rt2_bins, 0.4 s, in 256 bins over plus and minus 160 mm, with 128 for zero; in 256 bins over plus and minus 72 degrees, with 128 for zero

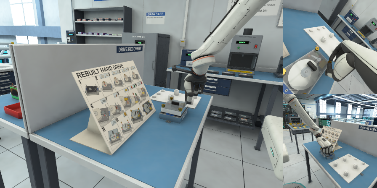R 510 -222 52, 1 -3 -100, 30 -95 3, 1, tips 25 50 153, 26 82 156, 9 62 101, -14 57 90, -30 56 81. Base. Camera 341 658 369, 43 -85 -31, -88 -47 4

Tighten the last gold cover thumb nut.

0 128 128 128 127 128 77 255 129 131 127 128 126 128 128 128 124 128 129 123 128 129 124 128 128 128
